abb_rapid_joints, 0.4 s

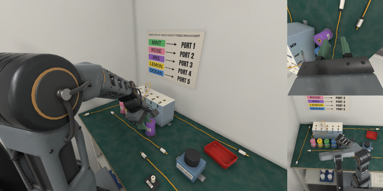R joints -36 -3 125 -24 50 -63, 383 161 136, 32 -15 -93, -88 -41 -24, 32. Torso joints 430. Base. Camera 94 -205 530, 55 69 -47, 78 -63 -2
MoveAbsJ [-35.7,-3.3,125.2,-23.8,49.9,-63.0], vmax, fine, tool0;
g_MoveTo 31.6;
Set_torso [430.0];
Set_base [0.0,0.0,0.0];

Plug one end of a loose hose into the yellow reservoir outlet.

MoveAbsJ [-14.7,-8.8,133.9,5.0,52.9,-80.4], vmax, fine, tool0;
